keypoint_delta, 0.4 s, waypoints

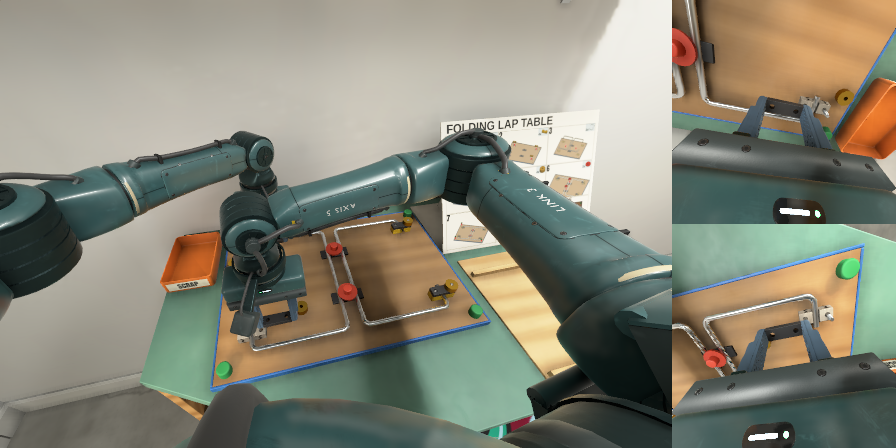R -102 410 228, 1 100 -1, -97 1 -23, 47. L -146 410 420, 1 100 0, -97 1 -23, 47. Base. Head -19 41. Camera 468, 0 66 75, 100 0 0

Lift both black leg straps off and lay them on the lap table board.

R520530505494500498505500500 L520531503505499503494499501 B500500500
